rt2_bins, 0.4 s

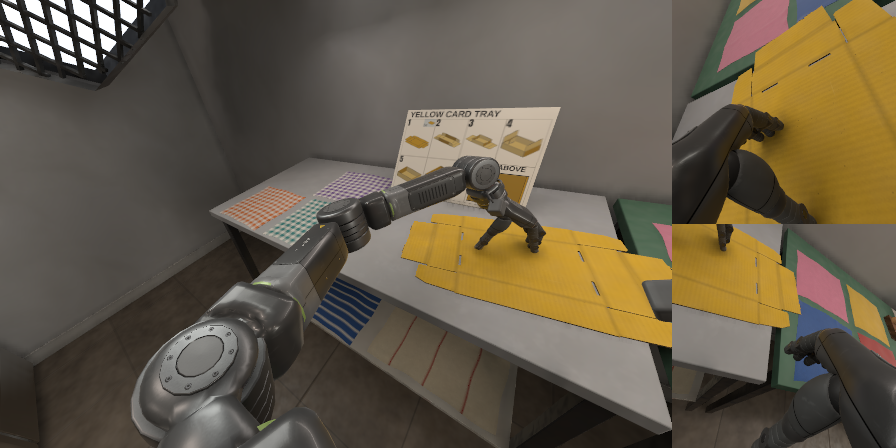R 434 -56 958, 0 0 -100, 100 0 0, 96, tips 15 -12 123, 21 106 124, 4 106 125, -13 107 122, -28 104 102. L 675 205 857, 1 0 -100, -68 74 -1, 96, tips 15 12 123, 21 -106 124, 4 -106 125, -13 -107 122, -28 -104 102. Base. Head 55 30. Camera 130 75 1280, 41 71 -58, 81 -57 -14

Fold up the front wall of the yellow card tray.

0 128 128 128 128 128 128 0 128 128 128 128 128 128 128 128 128 128 128 128 128 128 128 128 128 126 128 128 128 0 128 128 128 128 128 128 128 128 128 128 128 128 128 128 128 128 128 128 128 128
